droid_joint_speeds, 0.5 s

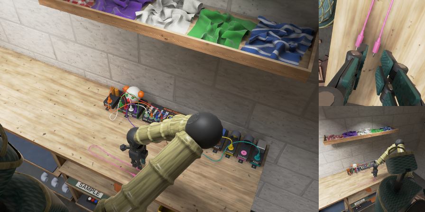R joints 126 33 29 125 96 42 -10, 588 -187 932, 1 1 -100, 99 -12 1, 25. Torso joints 732. Camera -117 -545 2249, 63 22 -75, 33 -95 0

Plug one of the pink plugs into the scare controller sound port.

[-0.10, -0.07, 0.02, -0.06, -0.05, -0.05, 0.07, 0.78, 0.000]
